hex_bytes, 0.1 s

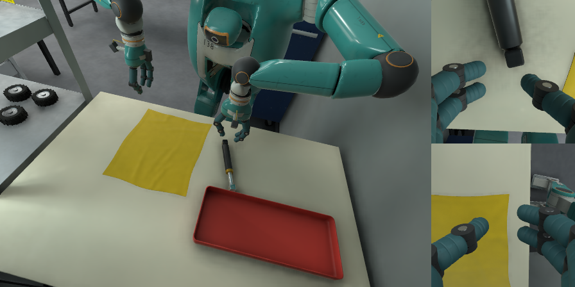R -198 441 589, 0 100 0, 23 0 97, 26, tips 0 -22 145, 12 21 146, -12 21 146. L 107 510 461, 0 100 -1, -98 0 21, 32, tips 0 26 146, 12 -24 147, -12 -24 147. Base. Camera 552, 9 77 63, 99 -11 0

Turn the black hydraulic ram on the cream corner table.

800800800800800800C9D8008008008008008008008008008917EF7AC7FF803789B2E800800800800800800800800800800800800
